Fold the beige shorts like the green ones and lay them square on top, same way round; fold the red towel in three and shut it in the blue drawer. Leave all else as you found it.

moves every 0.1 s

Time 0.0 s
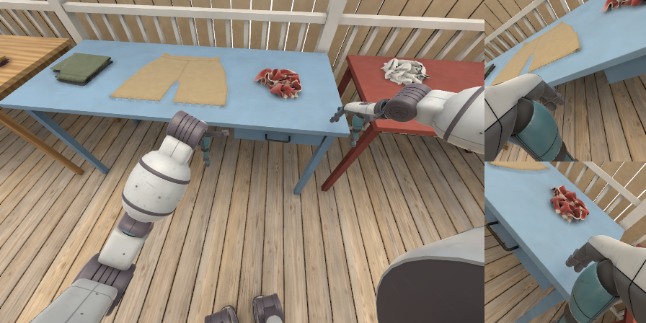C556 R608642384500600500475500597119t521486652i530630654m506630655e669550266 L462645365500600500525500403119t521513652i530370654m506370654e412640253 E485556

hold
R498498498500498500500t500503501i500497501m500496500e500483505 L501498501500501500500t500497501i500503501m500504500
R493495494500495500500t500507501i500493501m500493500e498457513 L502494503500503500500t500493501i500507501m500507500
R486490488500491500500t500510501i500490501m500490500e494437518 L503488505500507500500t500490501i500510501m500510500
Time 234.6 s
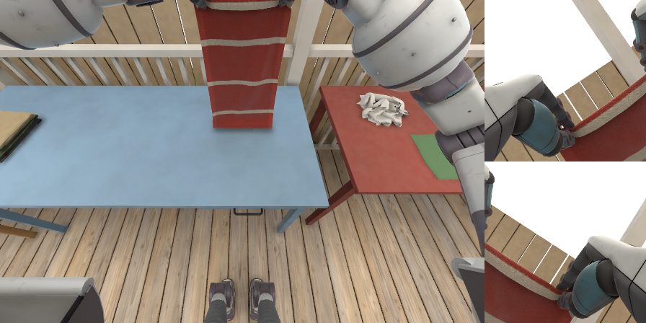C558 R529548415488577563485436575000t518546653i530564655m507566656e627577309 L473548415512577563485564425000t522456654i531435655m506439655e360529306 E500558

hold
hold
hold
hold
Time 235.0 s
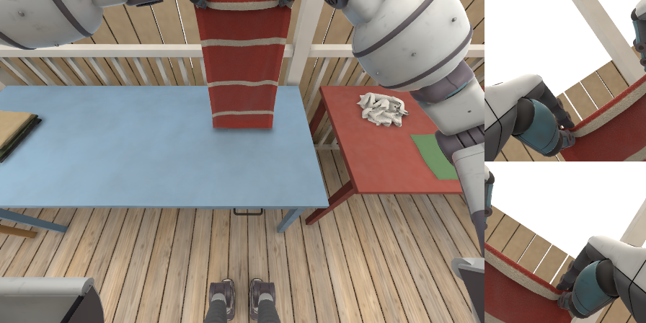C558 R529548415488577563485436575000t518545653i530564655m507566656e627577309 L473548415512577563485564425000t522456654i531435655m506439655e360529306 E500558

hold
hold
hold
hold
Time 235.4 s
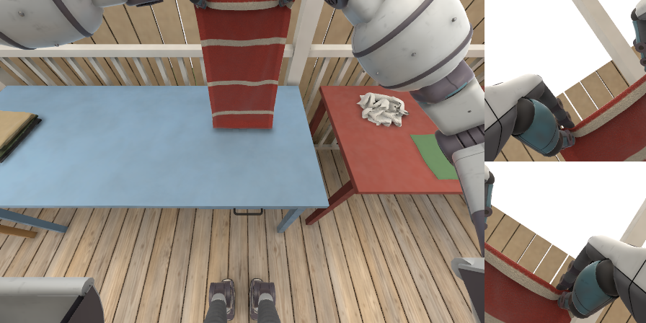C558 R529548415488577563485436575000t518545653i530564655m507566656e627577309 L473548415512577563485564425000t522456654i531435655m506439655e360529306 E500558

hold
hold
hold
hold
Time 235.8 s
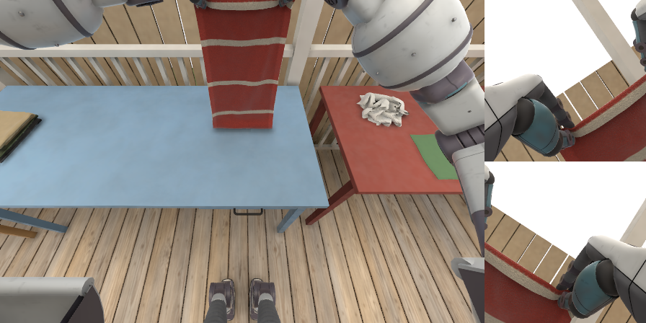C558 R529548415488577563485436575000t518545653i530564655m507566656e627577309 L473548415512577563485564425000t522456654i531435655m506439655e360529306 E500558

hold
hold
hold
hold
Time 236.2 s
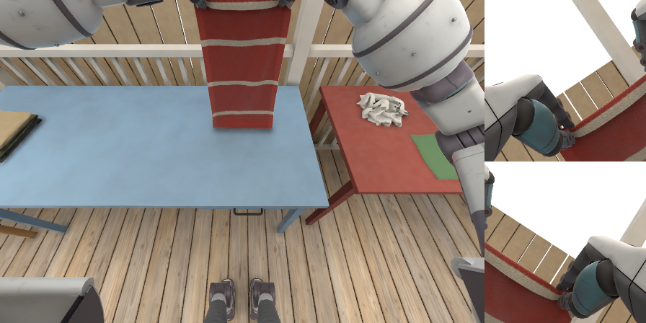C558 R529548415488577563485436575000t518545653i530564655m507566656e627577309 L473548415512577563485564425000t522456654i531435655m506439655e360529306 E500558

hold
hold
hold
hold
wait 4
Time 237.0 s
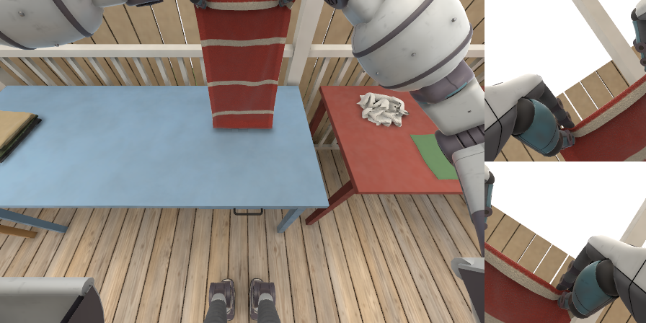C558 R529548415488577563485436575000t518545653i530564655m507566656e627577309 L473548415512577563485564425000t522456654i531435655m506439655e360529306 E500558

hold
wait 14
R500500501 L500500501
R500500502 L500500502 B498500500
R500500504 L500500504 B496500500
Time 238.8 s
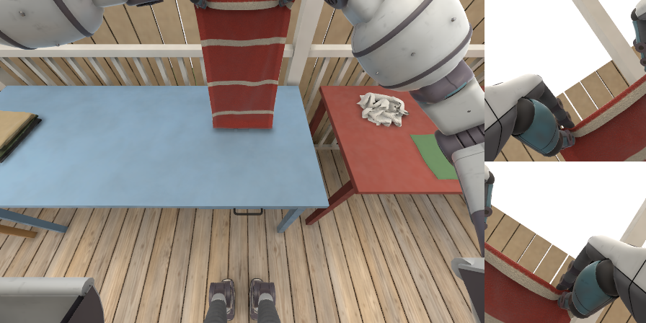C558 R529548415488577563485436575000t518545653i530564655m507566656e627577309 L473548415512577563485564425000t522456654i531435655m506439655e360529306 E500558

R500499505 L500499505 B494500500
R500498506 L500498506 B493500500
R500499508 L500499508 B491500500
R501501511 L500501510 B489500500
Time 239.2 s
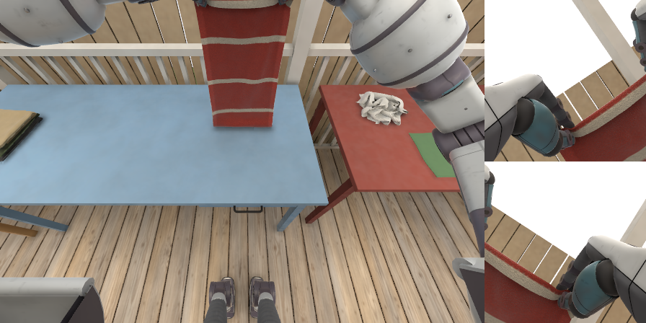C558 R529548418488577563485436575000t518545653i530564655m507566656e626577310 L473547418512577563485564425000t522456654i531435655m506439655e361529307 E500558

R501501512 L500501512 B488500500
R500499513 L501499513 B486500500
R500498514 L501499515 B485500500
R500499515 L500500515e506497506 B484501500
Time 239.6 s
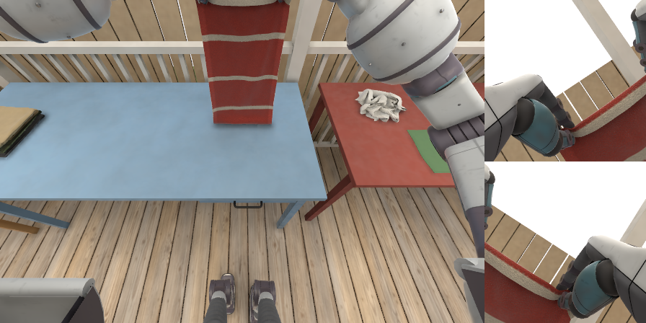C558 R529548423488577563485436575000t518545653i530564655m507566656e624577312 L473548424512577563485564425000t522456654i531435655m506439655e363529310 E500558

R501500515 L500500515 B484501500
R500500516 L500499516 B483500500
R500500517e495495505 L500499518 B483500500
R501500517 L501499517 B483500500
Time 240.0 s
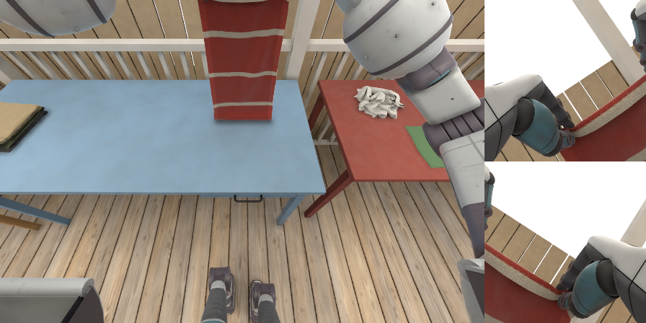C558 R529548430488577563485436576000t518545653i530564655m507566656e622576314 L473547431512577563485564425000t522456654i531435655m506439655e366528312 E500558

R501499517 L501500516 B483500500
R500500516 L500501516 B483500500
R500500516 L499500516 B484500500
R500499515 L499499515 B485501500
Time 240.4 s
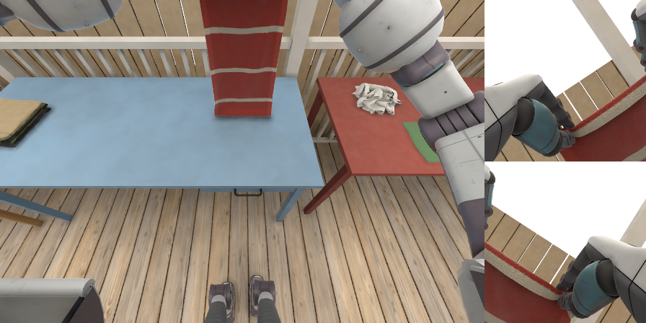C558 R529548437488577563485436575000t518545653i530564655m507566656e619575317 L473547437512577563485564425000t522456654i531435655m506439655e369529315 E500558

R500500514 L500500514e507497505 B486500500
R500501513 L501501513 B487500500
R501500511 L500499512 B489500500
R501501510 L501502509 B490500500
